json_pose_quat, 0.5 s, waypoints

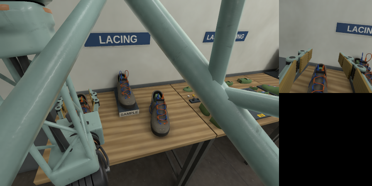R 790 293 262, 99 14 -1, 14 -99 -2, 90. Camera 305 176 585, 79 -25 -56, -28 -96 3
{"arm": {"position": [0.790, 0.293, 0.262], "rotation": [0.058, -0.708, -0.042, -0.702], "gripper": 0.090}}

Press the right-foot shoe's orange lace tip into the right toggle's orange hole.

{"done": true}
